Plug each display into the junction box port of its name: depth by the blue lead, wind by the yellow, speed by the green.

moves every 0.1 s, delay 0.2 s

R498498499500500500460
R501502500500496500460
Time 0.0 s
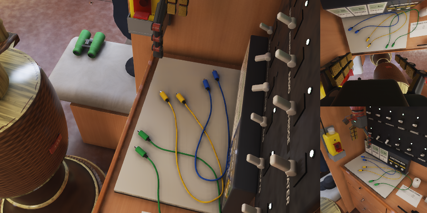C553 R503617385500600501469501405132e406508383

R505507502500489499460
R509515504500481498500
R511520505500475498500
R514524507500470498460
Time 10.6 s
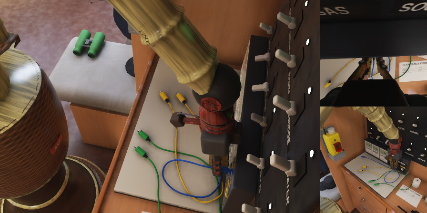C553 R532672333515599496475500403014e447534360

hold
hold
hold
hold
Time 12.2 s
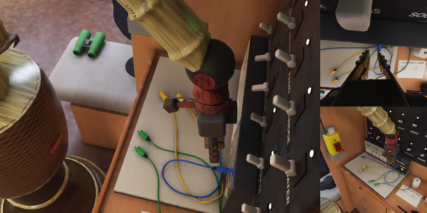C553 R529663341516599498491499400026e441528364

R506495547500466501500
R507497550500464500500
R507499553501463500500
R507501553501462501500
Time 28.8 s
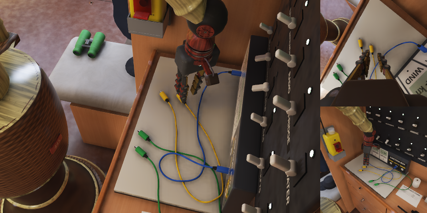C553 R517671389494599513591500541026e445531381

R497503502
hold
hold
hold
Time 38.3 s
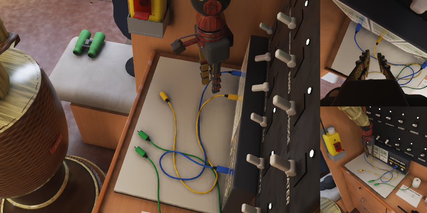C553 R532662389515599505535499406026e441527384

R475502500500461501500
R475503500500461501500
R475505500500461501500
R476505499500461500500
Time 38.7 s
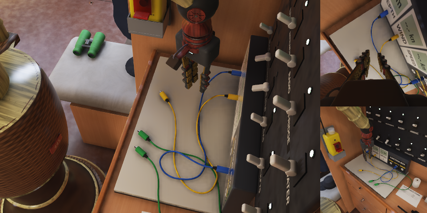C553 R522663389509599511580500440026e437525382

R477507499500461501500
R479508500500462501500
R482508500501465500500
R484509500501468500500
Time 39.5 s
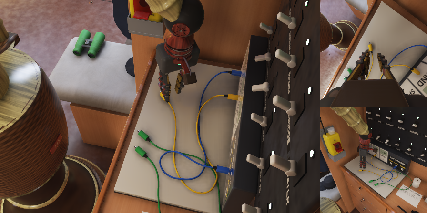C553 R507670390495599514594500534026e437527382

R496504502
R497502501
hold
R499499500
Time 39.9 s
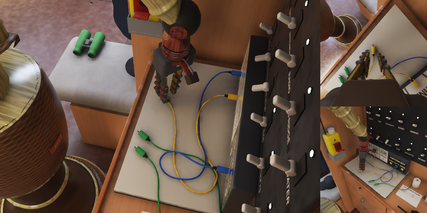C553 R504674391493599513586500551026e438528382

hold
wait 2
R498501500500501500500
R498505501
R498509501500501500500
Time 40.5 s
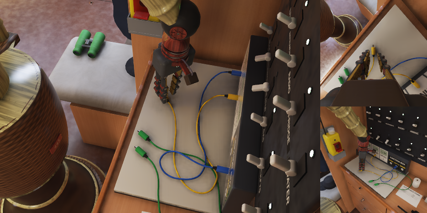C553 R504674392493599513586500550026e438528383

R499510501
R499510500
R499508500500500500474
R499505499
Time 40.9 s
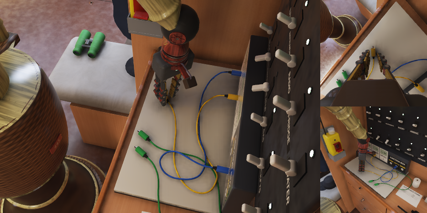C553 R504679392493599513587500549026e441530383

hold
R498500499
hold
R500500500
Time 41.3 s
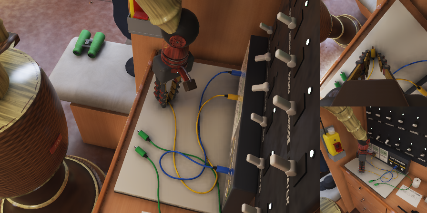C553 R504681392492599512587501549024e442532383

hold
hold
hold
hold
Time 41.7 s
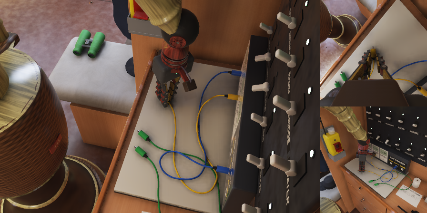C553 R504681392492599512587501549014e442532383

hold
R499495500
R499491500
R499486499
R498482498500501500500
R499479495500507500500
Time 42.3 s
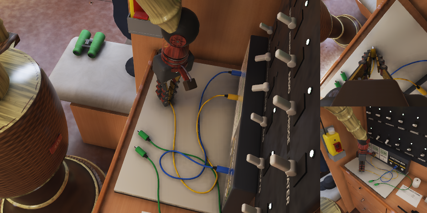C553 R504680393492599513587500549013e441531383

R501477490500514500500
R502478482500522500500
R503480476500527500500
R505483469499532500500
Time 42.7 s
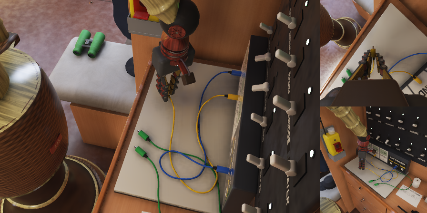C553 R504672391494599513592500540013e437527382

R506485465499535501500
R507489461499537501500
R507492458500538500500
R507494455500539500500
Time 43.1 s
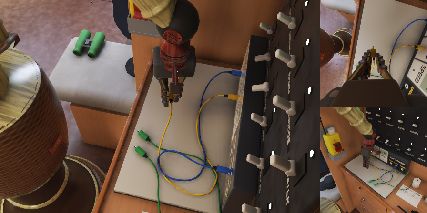C553 R506665379500599514600501497013e432524377

R508495453499539499500
R509498452499538500500
R510500452499538500500
R510502453499539500500
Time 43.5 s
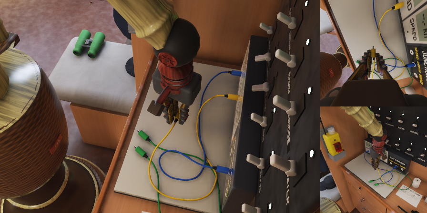C553 R510663360507599513583502444013e430523370

R509504455499539499500
R509505458498538499500
R510506462498536499500
R510508467499533499500
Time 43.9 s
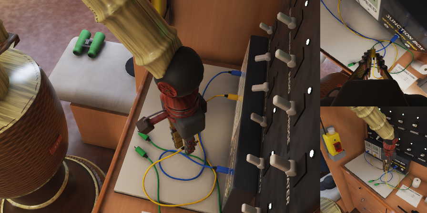C553 R514664341513599508540502409013e433525363

R510510471499530499500
R509512478499525499500
R509511485498519499500
R508508492499510499500
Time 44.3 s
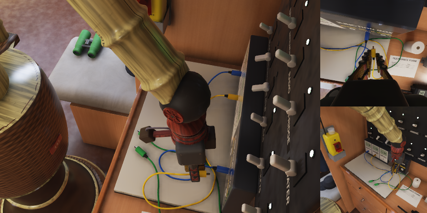C553 R518668326515599500492501400013e437529357

R508503497
R506500499500500500500
R504499499499500500500
R502498499
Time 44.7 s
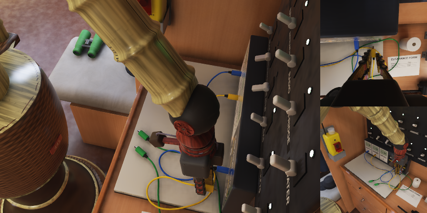C553 R522672321515599497475500403013e441532355

hold
hold
hold
hold
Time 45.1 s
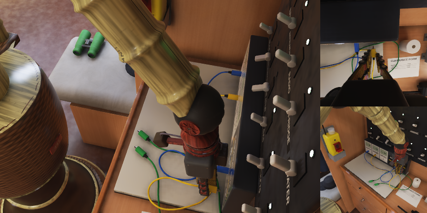C553 R523672321515599496475500403013e442533355

R500499500
hold
R499499501
hold
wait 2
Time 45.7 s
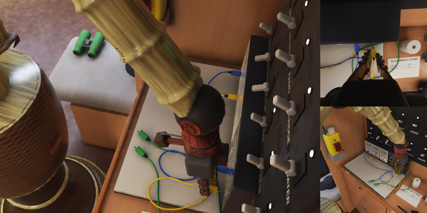C553 R524672321515599496475500403013e442533355

R500498499
R502498499
R503498498501500500500
R504499499
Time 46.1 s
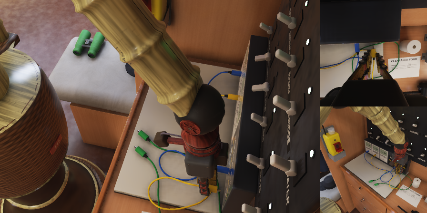C553 R524672321515599496475500403013e442533355

R504499498
R504498498
R504497498
R504497499
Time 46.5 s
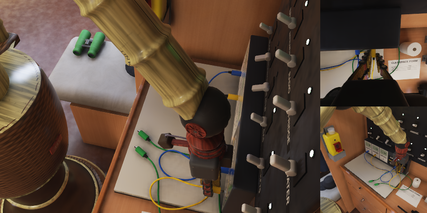C553 R526673321515599497475500403013e444534355

R505497499
R506496499
R507496498
R508496498499500499500
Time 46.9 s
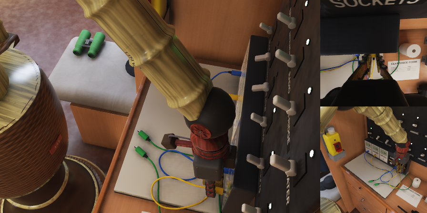C553 R527672320514599497475500403013e445535354

R509496498
R511496497
hold
R507496498
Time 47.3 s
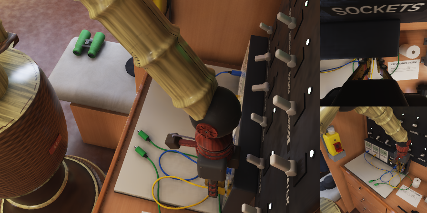C553 R529672320513599496475500403013e447536354

hold
hold
R504497499
R501497499
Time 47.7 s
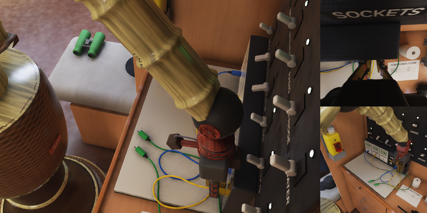C553 R529672320512599497475500403013e447537354

R499498500
R498498500
hold
R498498500
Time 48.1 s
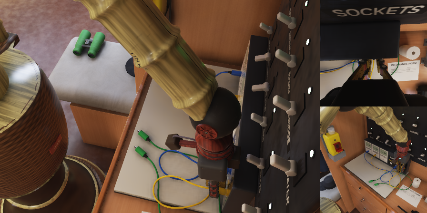C553 R529672320514599496475500403013e446536354

hold
hold
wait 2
R497497500
hold
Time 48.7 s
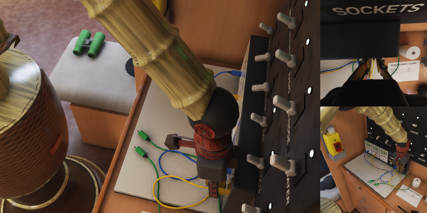C553 R529672320514599496475500403013e446535354

hold
R498498500
hold
hold
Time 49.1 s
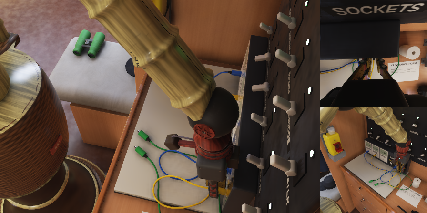C553 R529672320515599496475500403013e445535354

hold
R498498500500500500512
hold
hold
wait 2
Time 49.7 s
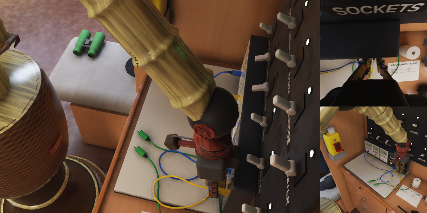C553 R529672320515599496475500403014e445535354

hold
R499497500
R497493500
R495488501
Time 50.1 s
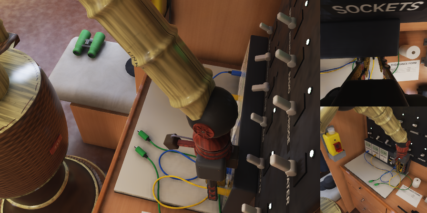C553 R528672320515599496475500403026e445535354

R492483501
R490482502500498500500
R489484504500491500500
R487487506501483500500
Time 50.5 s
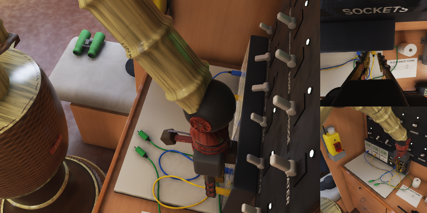C553 R526667320515599496475500403026e443533355

R485489508501476501500
R483491509500472501500
R482493511500468500500
R480495512500464500500
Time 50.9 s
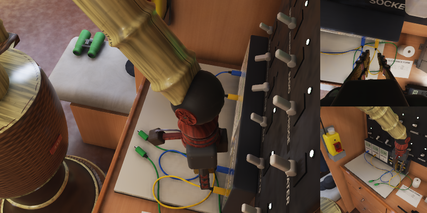C553 R522663323515599500496500400026e437528357

R479496512501462501500
R479499513501461501500
R479500513500461501500
R478501514500461501500
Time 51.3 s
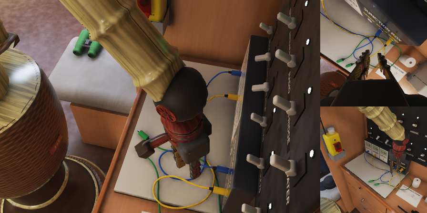C553 R513661328513599508551500414026e432526358

R479501514500461500500
R479503514500461500500
R479504514500461501500
R480505513501461501500
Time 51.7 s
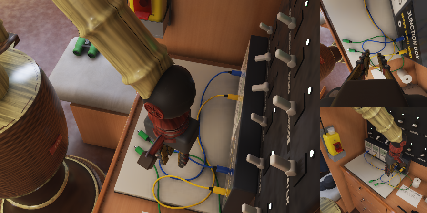C553 R505662334507599513589500455026e430524359

R481505512501461501500
R482506512500462500500
R483507511500463500500
R484509510501464500500
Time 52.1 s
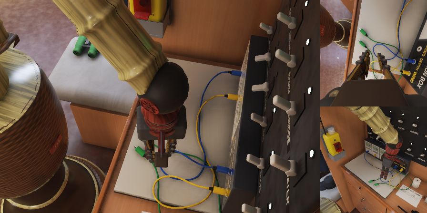C553 R497665340498599514600500510026e429525360

R486509508501467500500
R488510507500472500500
R490510507500477500500
R492509506500483500500
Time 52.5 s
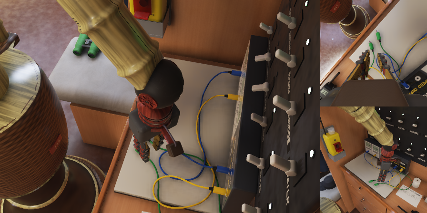C553 R492669344492599512583500556026e430525362

R494507504
R495504502500498500500
R497502501
hold
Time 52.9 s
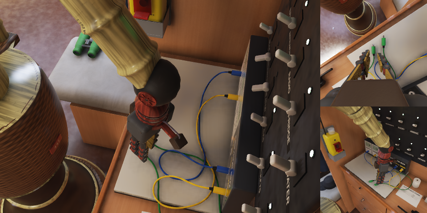C553 R489674346490599510570500571026e431526363

R499499500
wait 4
R499499499
R500499499
hold
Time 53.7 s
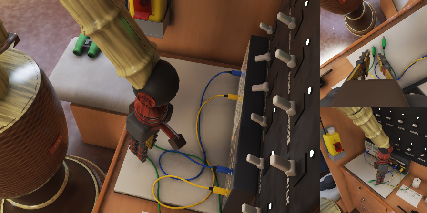C553 R489674347489599510570500571026e432527363

hold
hold
R498502501
R498506501
R498510501
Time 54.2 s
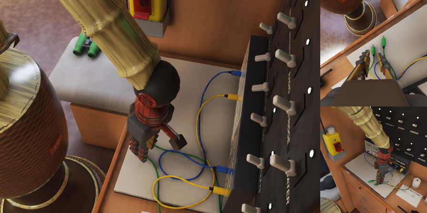C553 R489674347489599510570500571026e432527363

R499511501
R498510501
R499508500500500500474
R499504499
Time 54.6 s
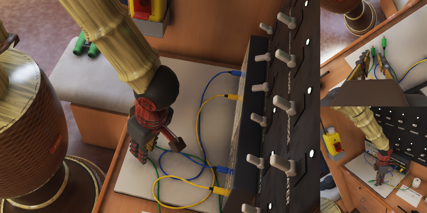C553 R489678347489599510570500571026e434529363

R499502499
hold
hold
hold
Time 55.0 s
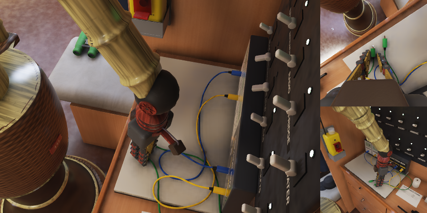C553 R489681347489599510570501571022e436530362

R499496500
R499492500
R499486500
R499482500500501500500
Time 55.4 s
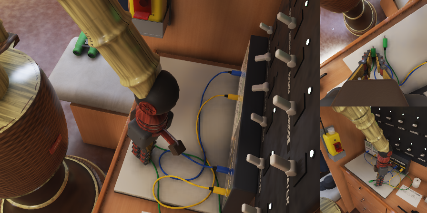C553 R489681347489599510570501571013e436530362

R501479500500507500500
R504479500500515500500
R508479500500522500500
R511479500500527500500
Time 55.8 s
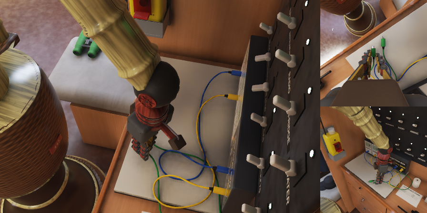C553 R489675347490599510573500568013e432527364

R514481501499531500500
R515485501499535500500
R516489501500537500500
R517491501500538500500
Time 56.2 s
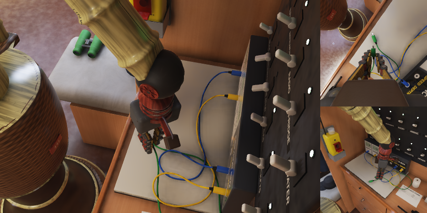C553 R494667348494599513593501537013e429524364

R518493501500539499500
R519495501500539499500
R520497501500539499500
R520499501500539500500
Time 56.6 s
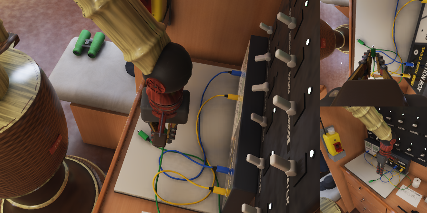C553 R501663348501599514599501483013e429523365

R520501501500539499500
R520502501500539499500
R519503501500539499500
R519504500500539499500
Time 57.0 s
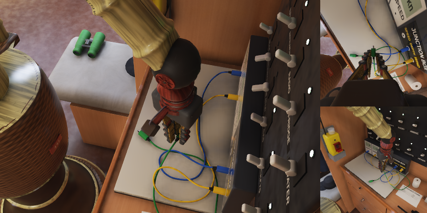C553 R510663349508599511574501433013e431524365

R518506500500538499500
R517507500500536499500
R516508499499533498500
R514509499499530498500
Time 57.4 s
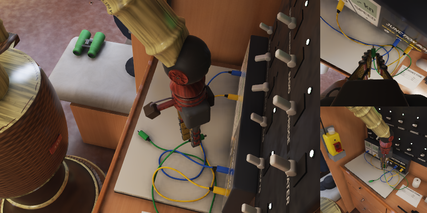C553 R519666349513599505527501404013e436526366

R512509499499525499500
R510508498500519499500
R510505497500511499500
R508502497
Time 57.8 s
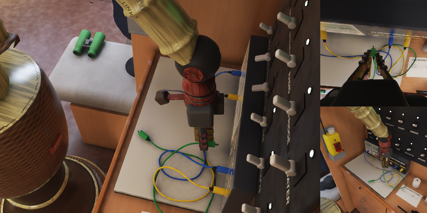C553 R525670349515599498484500401013e441530368

R506499498
R504498499
R501499499
hold
